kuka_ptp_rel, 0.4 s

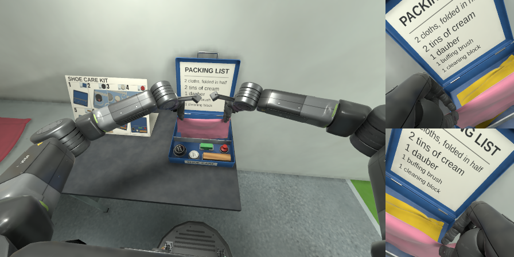R joints 87 33 -96 94 -128 63 -106, 566 -102 165, 0 9 -100, 100 -1 0, 1, tips 14 28 124, 18 42 122, 7 45 63, -10 43 56, -22 42 51. L joints 67 32 -70 97 41 -77 63, 553 98 164, 0 -9 -100, -100 0 0, 0, tips 16 -38 123, 17 -53 124, 7 -45 62, -10 -42 56, -22 -42 51. Torso joints 342. Base. Head 5 48. Camera 77 7 632, 66 6 -75, 9 -100 0

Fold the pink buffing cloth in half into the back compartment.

R: PTP_REL {A1 -2.80, A2 -1.73, A3 -0.88, A4 -4.39, A5 -2.00, A6 -3.33, A7 -0.44}
R: GRIP(0.2)
L: PTP_REL {A1 -2.31, A2 -1.31, A3 -0.79, A4 -4.13, A5 -2.22, A6 3.91, A7 -0.91}
